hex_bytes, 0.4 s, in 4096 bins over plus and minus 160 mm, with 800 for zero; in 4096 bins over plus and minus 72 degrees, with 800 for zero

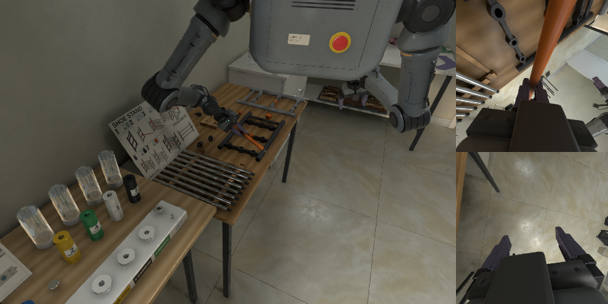R 604 637 1187, 27 92 27, 96 -25 -8, 94. L 70 719 1054, 69 72 7, 63 -64 43, 15. Base. Camera 862, 0 62 78, 100 0 0

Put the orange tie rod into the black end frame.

800800800800800800000800800800800800800FF59A74D197C
